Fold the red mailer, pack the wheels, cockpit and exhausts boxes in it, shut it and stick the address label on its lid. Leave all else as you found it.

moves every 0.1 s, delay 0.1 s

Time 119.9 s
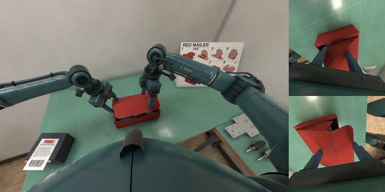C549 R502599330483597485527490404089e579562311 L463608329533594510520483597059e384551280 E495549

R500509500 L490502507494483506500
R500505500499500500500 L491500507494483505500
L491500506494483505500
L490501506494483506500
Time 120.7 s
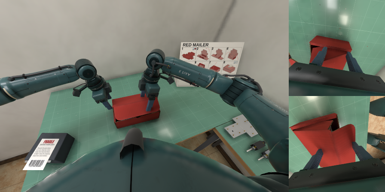C549 R502602330483597485527490404090e579564311 L455611334514599503474500596058e389550286 E495549

L503523501e505507503
L501517500
L500510500
L500508500
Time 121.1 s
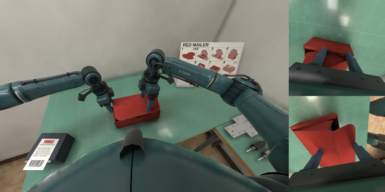C549 R502602330483597485527490404090e579564311 L456618334514599503473500596058e390553286 E495549

hold
hold
R499507506506500501500
R497512512511500503500
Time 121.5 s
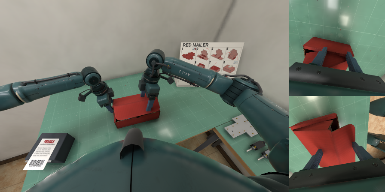C549 R502602330482597485527491404090e579564311 L456619334514599504473500596058e390553287 E495549

R496514516509500503500 L500506500500500501500
R496513516505500502500
R496511514
R497510510
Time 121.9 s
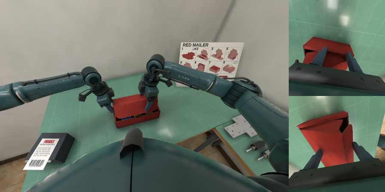C549 R500607336479598496527502404090e580565310 L456619334514599504473500596058e390553287 E495549

R498511505504500501500
R499512501508500502500
R501513498508500502500
R501513497505500502500
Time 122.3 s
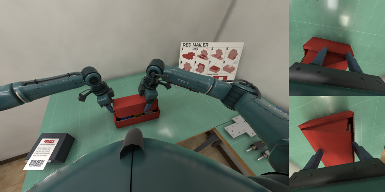C549 R500612337477597505527511404090e581568308 L456619334514599504473500596058e390553287 E495549

R501510497
hold
hold
hold
R502506495495500498500
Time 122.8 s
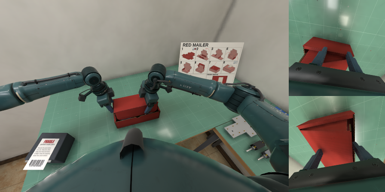C549 R500613337476597508527515405091e583569307 L456619334514599504473500596058e390553287 E495549

R503508491492500497500
R504508487490500497500
R504508485489500497500
R503507489489500497500
